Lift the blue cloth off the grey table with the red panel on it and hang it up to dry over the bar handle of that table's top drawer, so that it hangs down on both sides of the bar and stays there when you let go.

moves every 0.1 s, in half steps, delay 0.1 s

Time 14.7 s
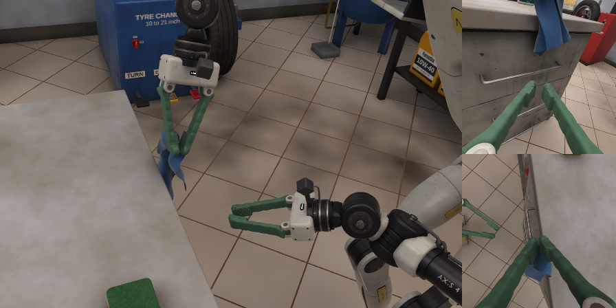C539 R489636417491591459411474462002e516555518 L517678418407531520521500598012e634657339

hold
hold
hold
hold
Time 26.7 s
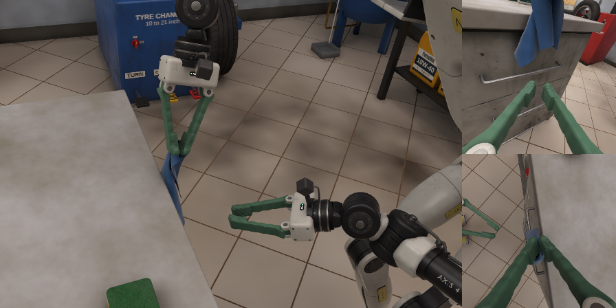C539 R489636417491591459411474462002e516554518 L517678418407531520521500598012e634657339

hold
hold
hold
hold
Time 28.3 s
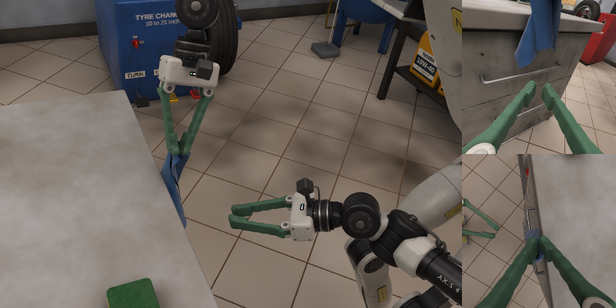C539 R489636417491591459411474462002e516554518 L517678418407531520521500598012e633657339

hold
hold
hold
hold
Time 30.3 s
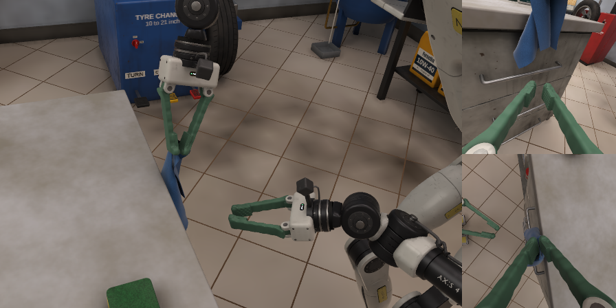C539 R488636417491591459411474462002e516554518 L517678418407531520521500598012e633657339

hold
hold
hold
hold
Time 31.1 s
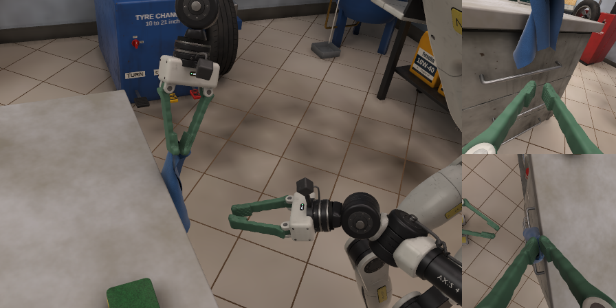C539 R489636417491591459411474462002e516554518 L517678418407531520521500598012e634657339

hold
hold
hold
hold
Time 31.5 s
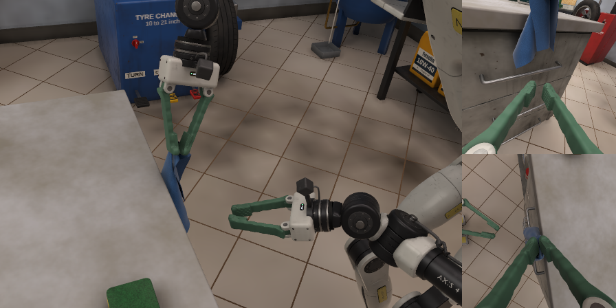C539 R489636417491591459411474462002e516554518 L517678418407531520521500598012e634657339

hold
hold
hold
hold
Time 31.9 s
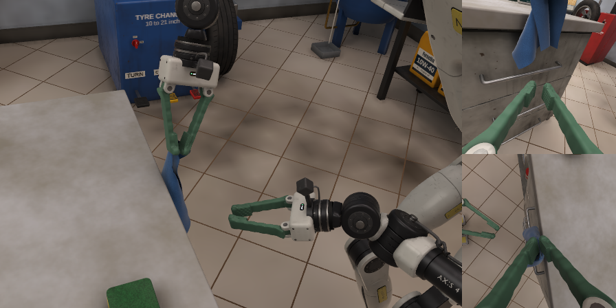C539 R488636417491591459411474462002e516554518 L517678418407531520521500598012e633657339

hold
hold
hold
hold
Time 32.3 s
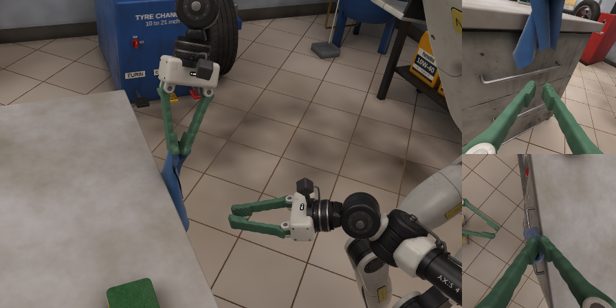C539 R489636417491591459411474462002e516554518 L517678418407531520521500598012e634657339

hold
hold
hold
hold
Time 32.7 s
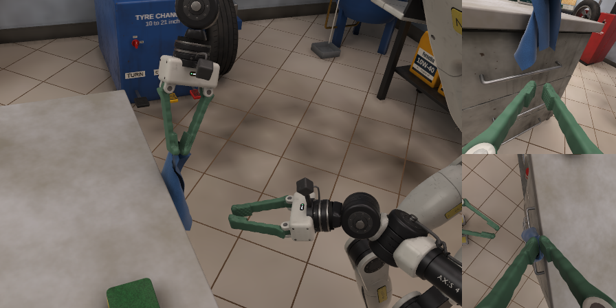C539 R488636417491591459411474462002e516554518 L517678418407531520521500598012e634657339

hold
hold
hold
hold
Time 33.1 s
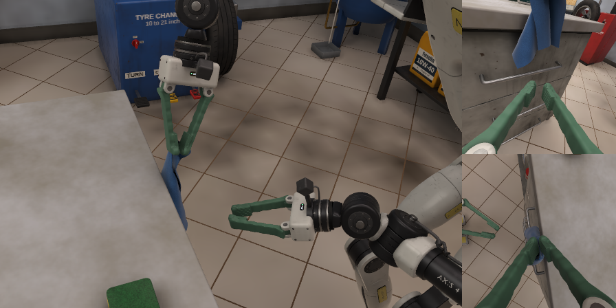C539 R489636417491591459411474462002e516554518 L517678418407531520521500598012e634657339

hold
hold
hold
hold
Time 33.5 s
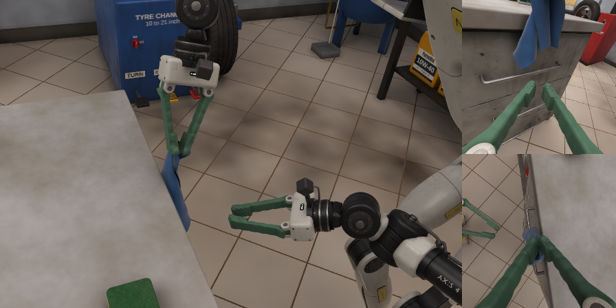C539 R488636417491591459411474462002e516554518 L517678418407531520521500598012e634657339

hold
hold
hold
hold
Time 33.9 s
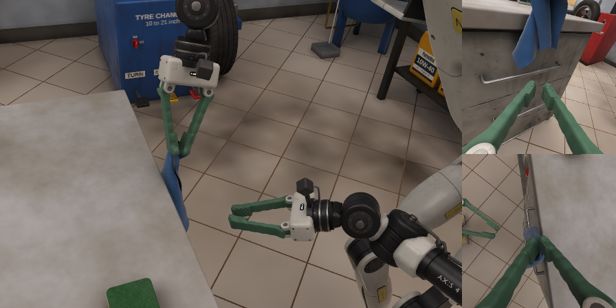C539 R489636417491591459411474462002e516554518 L517678418407531520521500598012e634657339

hold
hold
hold
hold
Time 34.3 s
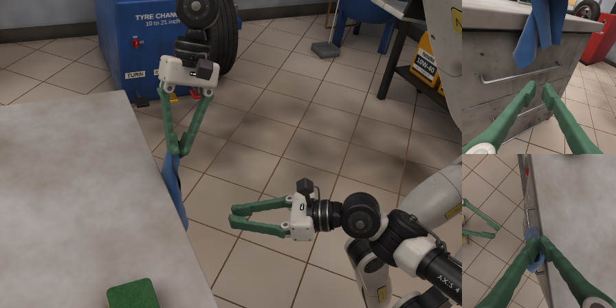C539 R488636417491591459411474462002e516554518 L517678418407531520521500598012e633657339

hold
hold
hold
hold
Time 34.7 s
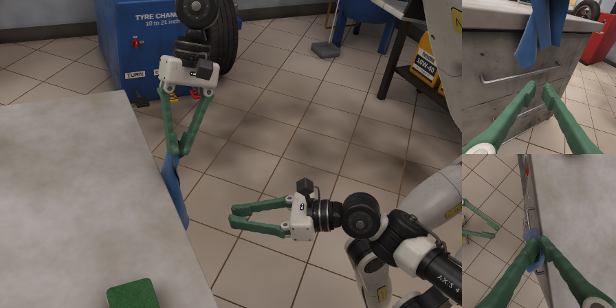C539 R489636417491591459411474462002e516554518 L517678418407531520521500598012e634657339

hold
hold
hold
hold
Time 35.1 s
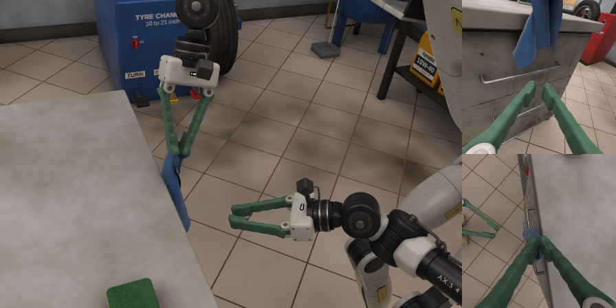C539 R489636417491591459411474462002e516554518 L517678418407531520521500598012e633657339

hold
hold
hold
hold
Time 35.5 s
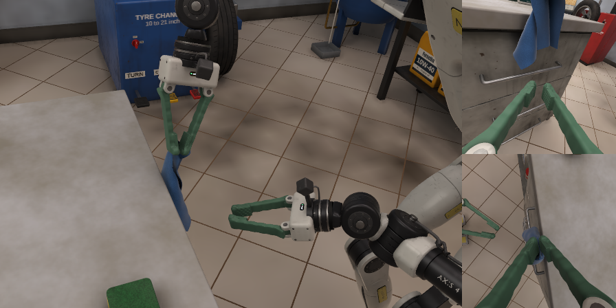C539 R488636417491591459411474462002e516554518 L517678418407531520521500598012e634657339

hold
hold
hold
hold
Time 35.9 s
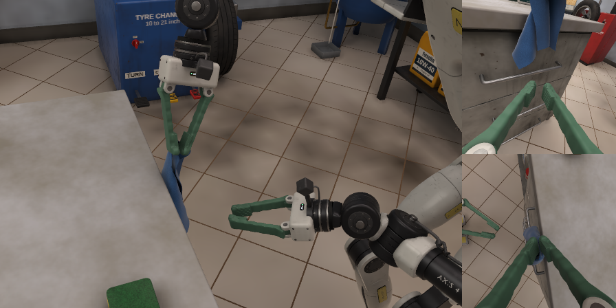C539 R489636417491591459411474462002e516554518 L517678418407531520521500598012e633657339

hold
hold
hold
hold
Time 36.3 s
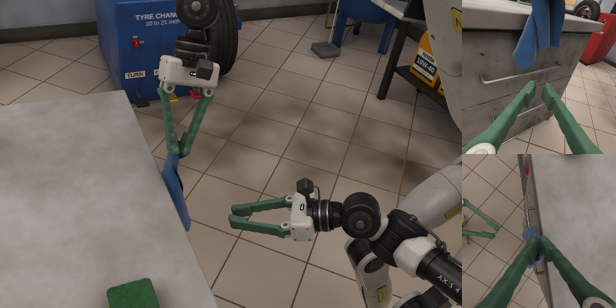C539 R489636417491591459411474462002e516554518 L517678418407531520521500598012e633657339

hold
hold
hold
hold
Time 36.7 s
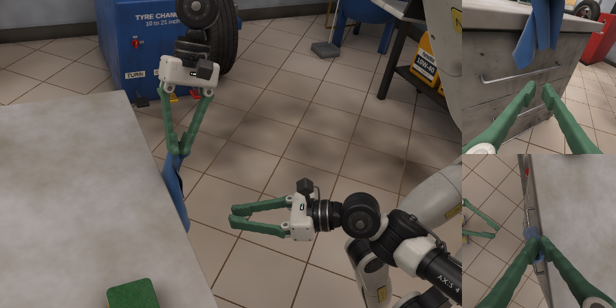C539 R489636417491591459411474462002e516554518 L517678418407531520521500598012e634657339

hold
hold
hold
hold
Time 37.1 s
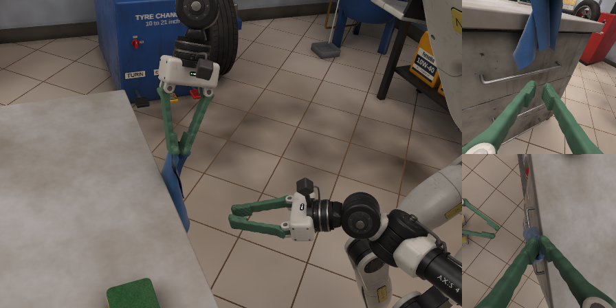C539 R488636417491591459411474462002e516554518 L517678418407531520521500598012e633657339

hold
hold
hold
hold
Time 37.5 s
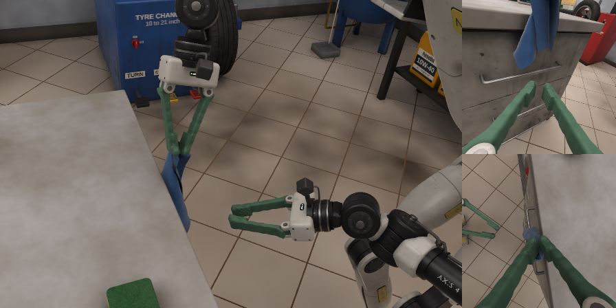C539 R488636417491591459411474462002e516554518 L517678418407531520521500598012e634657339

hold
hold
hold
hold
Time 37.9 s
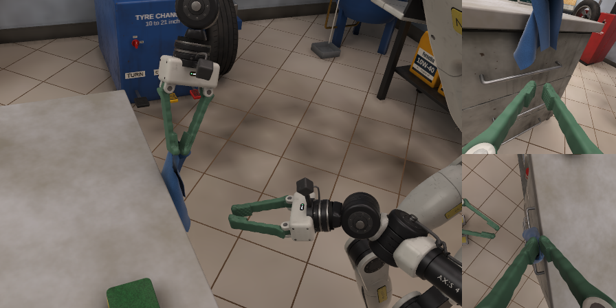C539 R489636417491591459411474462002e516554518 L517678418407531520521500598012e634657339

hold
hold
hold
hold
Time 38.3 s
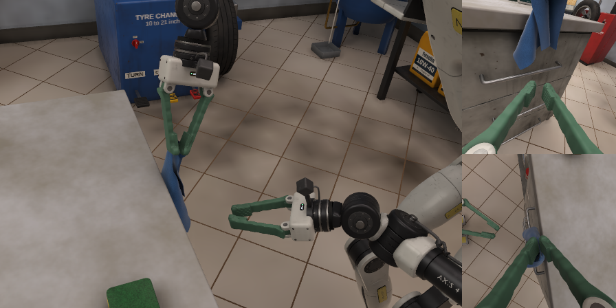C539 R489636417491591459411474462002e516554518 L517678418407531520521500598012e634657339

hold
hold
hold
hold
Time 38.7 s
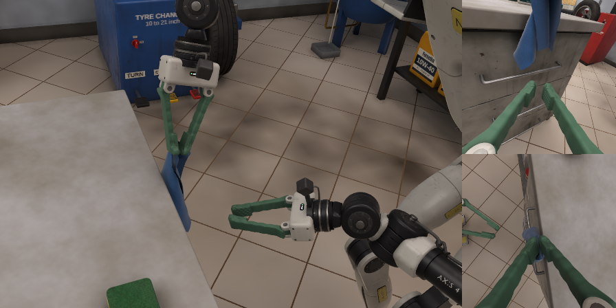C539 R489636417491591459411474462002e516554518 L517678418407531520521500598012e633657339

hold
hold
hold
hold
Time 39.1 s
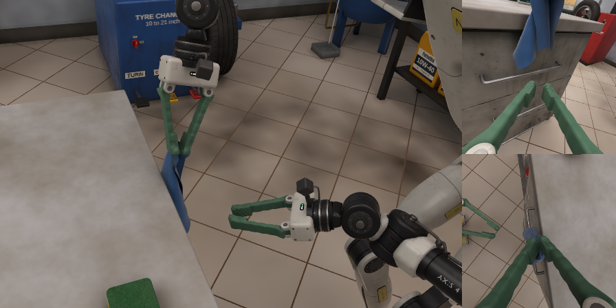C539 R489636417491591459411474462002e516554518 L517678418407531520521500598012e634657339

hold
hold
hold
hold
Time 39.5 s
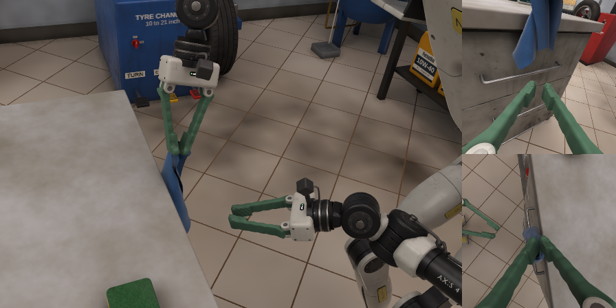C539 R489636417491591459411474462002e516554518 L517678418407531520521500598012e633657339

hold
hold
hold
hold
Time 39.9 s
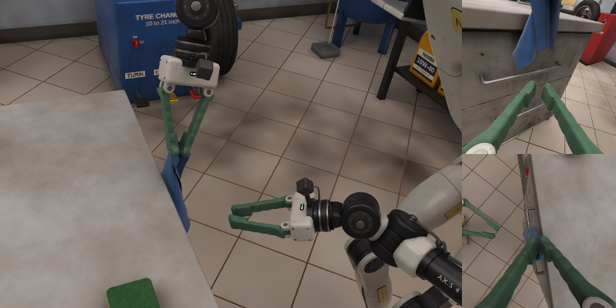C539 R488636417491591459411474462002e516554518 L517678418407531520521500598012e634657339

hold
hold
hold
hold
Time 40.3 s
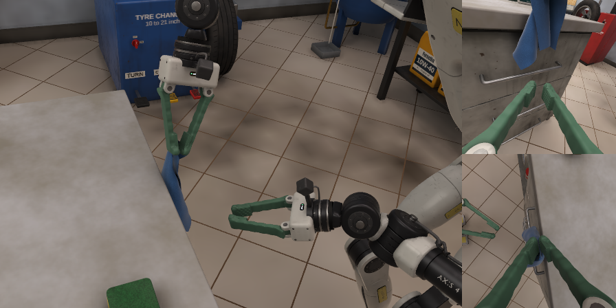C539 R488636417491591459411474462002e516554518 L517678418407531520521500598012e634657339

hold
hold
hold
hold
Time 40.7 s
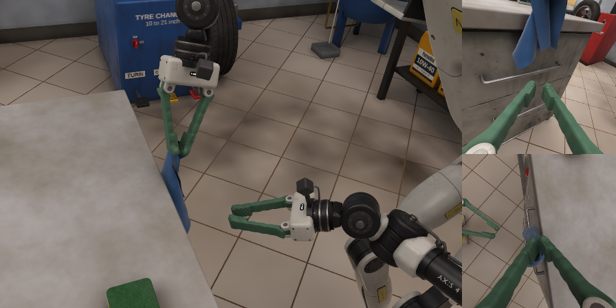C539 R489636417491591459411474462002e516554518 L517678418407531520521500598012e633657339

hold
hold
hold
hold
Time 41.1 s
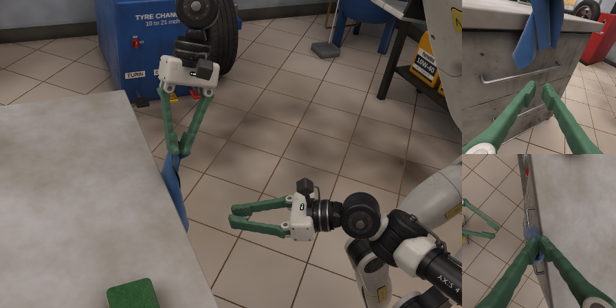C539 R488636417491591459411474462002e516554518 L517678418407531520521500598012e634657339

hold
hold
hold
hold
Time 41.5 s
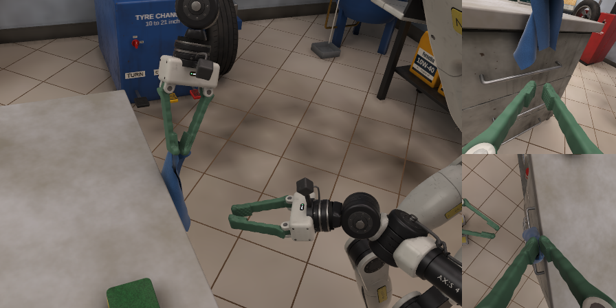C539 R488636417491591459411474462002e516554518 L517678418407531520521500598012e634657339

hold
hold
hold
hold
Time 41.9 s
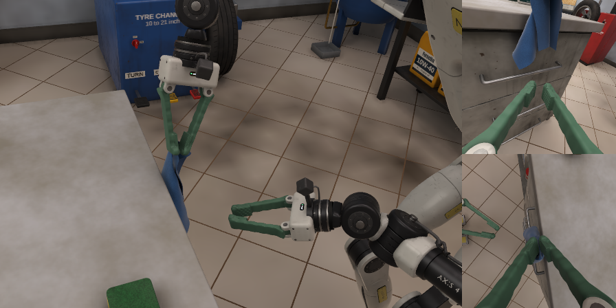C539 R488636417491591459411474462002e516554518 L517678418407531520521500598012e633657339

hold
L483500494
L465498485
L442502478
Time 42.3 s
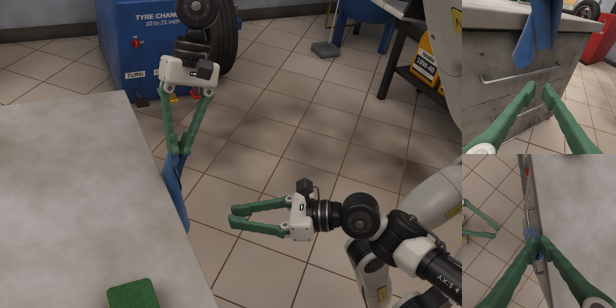C539 R489636417491591459411474462002e516554518 L515678417407531520521500598012e632656339

L426506474
L416508474
L415506476
R500502500 L427504485
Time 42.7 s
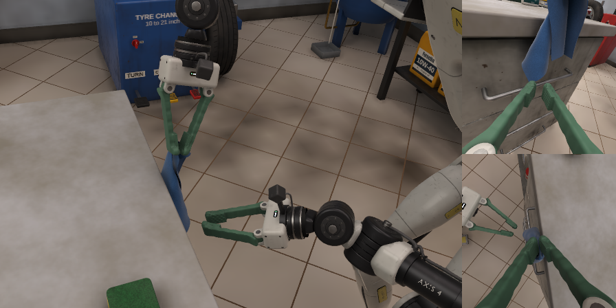C539 R489636417491591459411474462002e516554518 L499679411407530520521500598012e622652339

R500506500 L441502492
R502516501499500502500 L460512498
R502524501499500504500 L477520498
R502530501497500507500 L492528499
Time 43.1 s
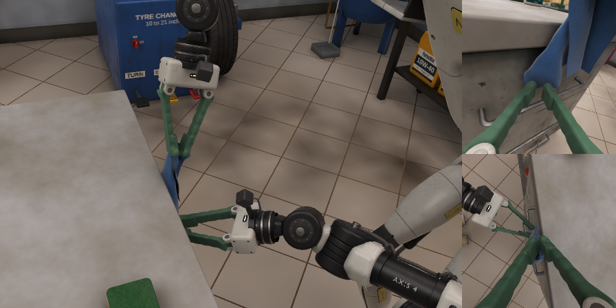C539 R489639417490591459411473462002e515556519 L487681410407531520521500598012e617650342

R502532501494500510500 L497526501
R504538501493500512500 L502522501
R504540501494502515500 L502516501
R502542501494502515500 L504510500
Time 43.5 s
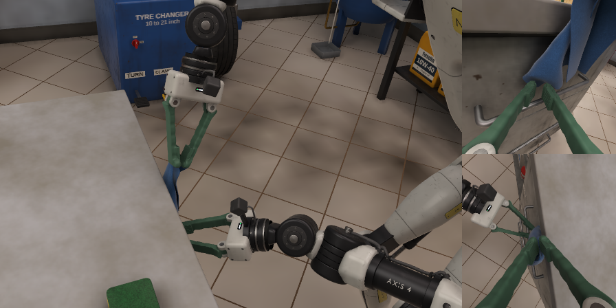C539 R489646417483588456414465464002e515562522 L487686410407531521521500598012e617650344

R502546501492500514500 L511502500
R502552501492498514500 L530500499
R500556500494500515500e501538513 L552500499
R498558499494500517500e503542510 L574500498
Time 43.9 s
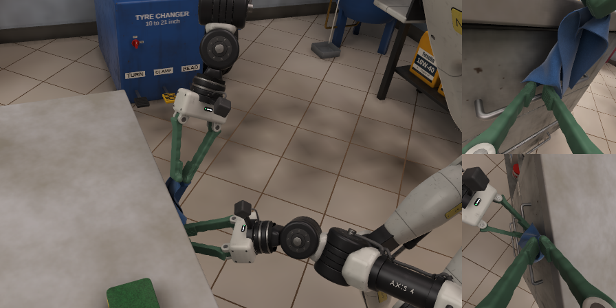C539 R489656417474584452418455465002e516570525 L491686410407531520521500598012e621652341

R497558497494500517500e503546514 L587500497500500500510
R496560499492500516500e506550513 L593500491
R494558500492500516500 L594498483499500502530
R492552499494500515500 L591498470
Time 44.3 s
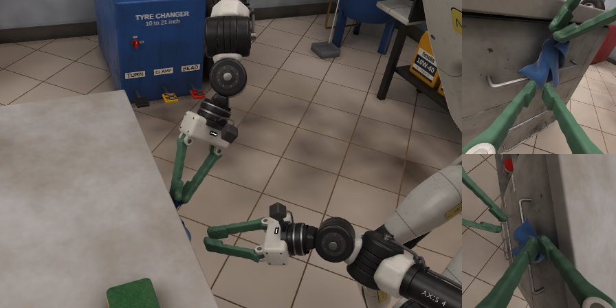C539 R489669417465578448423444468002e516580527 L510686409407531520522500598016e635655334

R493546497496500511500 L586500460500500500540
R495538496496500509500 L574500453500500500532
R498530499 L562500451499500502532
R498520499496500505500 L548502458
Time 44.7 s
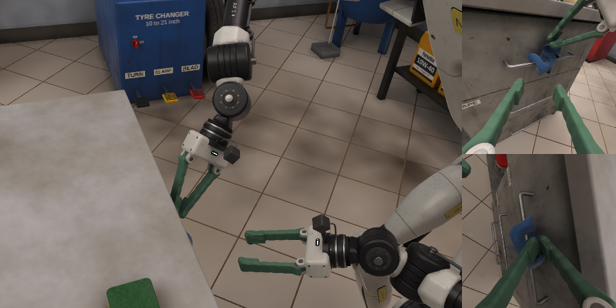C539 R487678416459574446428438469002e517587527 L528686400407531520522500598070e648654323

R500512500496500505500 L534504468
L517502483
R500502500
L500500500
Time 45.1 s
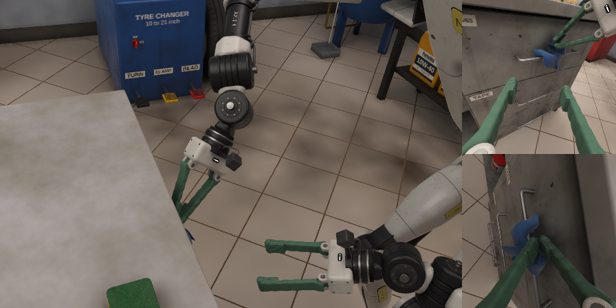C539 R487680416457572445429435471002e518589528 L534686395407531520522500598080e653652319

hold
hold
hold
hold
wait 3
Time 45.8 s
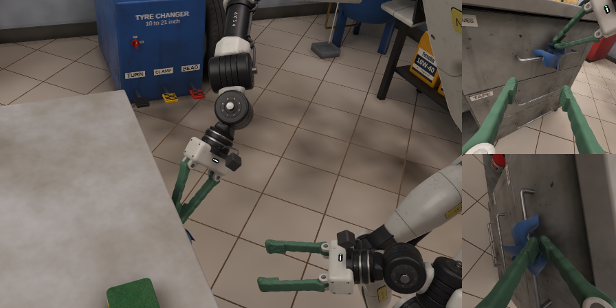C539 R487681416457572445429436471002e518589528 L534686395407531520522501598080e653652320

hold
hold
hold
hold
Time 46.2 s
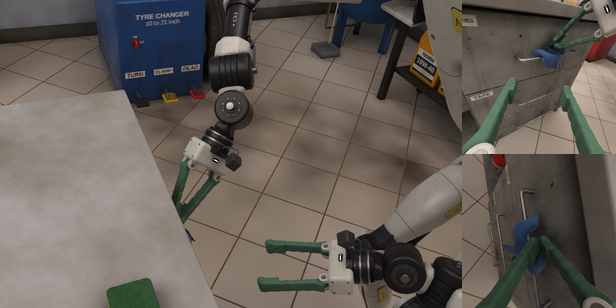C539 R487681416457572445429436471002e518589528 L534686395407531520522501598080e653652320

hold
hold
hold
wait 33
R506478502502500494500 L489494517500500500487
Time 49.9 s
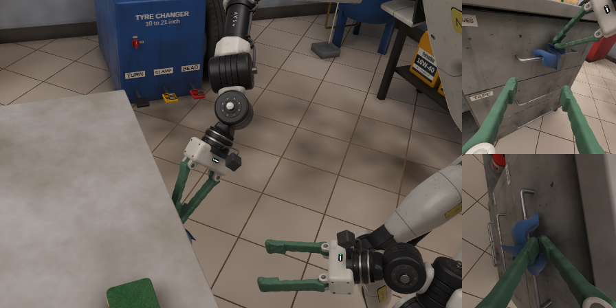C539 R487681416457572445429436471002e518589528 L534686395407531520522501598080e653652320

R511454504505500487500 L476486534500500500472
R515436506509500482500 L470480544e462512532
R516428508510500478500 L469478548500500500460
R518420509511500476500e492426488 L467478547501500498469
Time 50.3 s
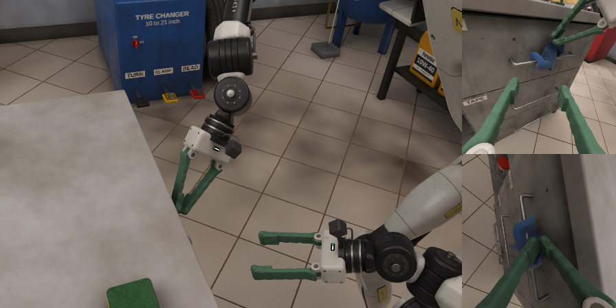C539 R490670417464577447424443469002e517579528 L529683402407531520522501598061e646655326

R518412509512500475500e493420484 L467480547501500498468
R517410506512500475500e496422483 L466478549
R513408505511500476500e499426480 L469480548500500500487
R509408504510500478500 L472482541
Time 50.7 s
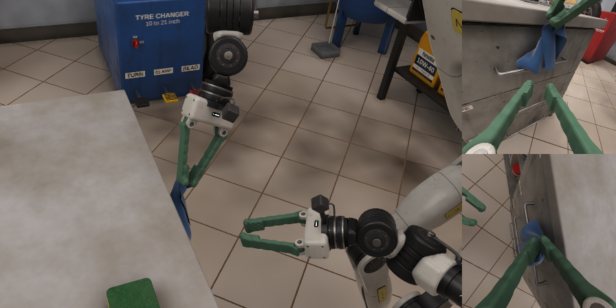C539 R493652419478586453416459465002e516564526 L521679412407531521522500598020e638656335

R506410502510500480500 L479486533
R494426498508500484500 L489492517
R482446491505500487500 L496496505
R473478487
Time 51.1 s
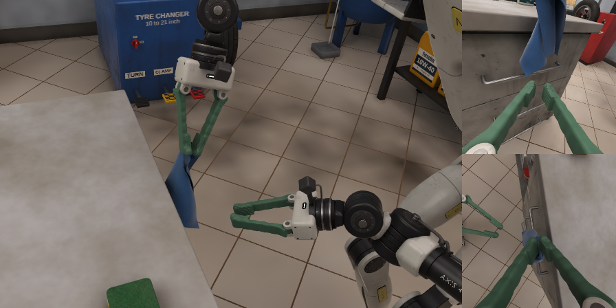C539 R493635419489590458411472463002e516554521 L518676418407531520522500598013e634657339

R470504489
R481512493
hold
hold
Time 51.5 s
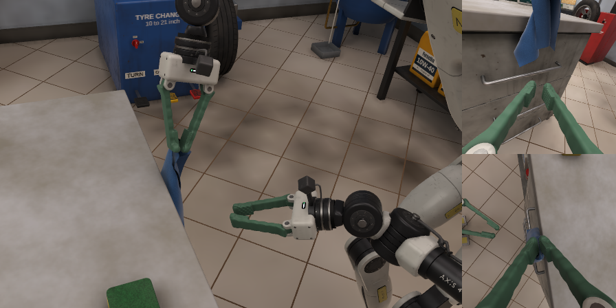C539 R488635417491591459411474463002e516554518 L518676418407531521522500598013e634657339

hold
hold
hold
hold
